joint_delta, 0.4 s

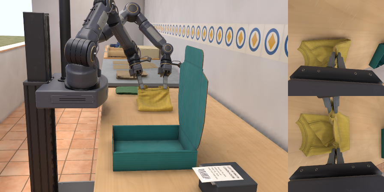R joints -72 72 -23 87 -17 55 66, 370 110 108, 26 -40 -88, -1 -91 42, 4. L joints 8 50 11 90 -6 45 3, 503 106 108, -9 -42 -90, -1 -91 42, 7. Torso joints 580. Base. Camera 178 -1449 458, 13 96 -25, 99 -12 3

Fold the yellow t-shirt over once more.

R502568512404509561504496 L567516517491513502437501
